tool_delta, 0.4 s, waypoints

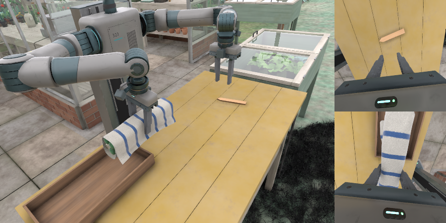R -145 492 644, -12 99 11, -76 -16 63, 58. L 219 484 941, 0 100 1, 77 0 -64, 50. Base. Camera 636, -5 56 83, 100 9 0

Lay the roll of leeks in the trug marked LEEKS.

R605535503489501499494 L501500500500500500500 B501500500
